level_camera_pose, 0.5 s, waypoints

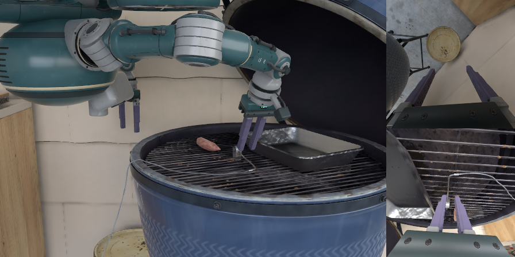R 131 254 941, -16 90 42, -94 -1 -33, 20. L -231 315 1413, 0 100 0, -67 0 74, 80. Camera 1142, 0 22 98, 100 0 0
R533564485484590542406499467020 L442579603500600500433500574080

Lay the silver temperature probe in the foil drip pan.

R534564486485590542405500468020
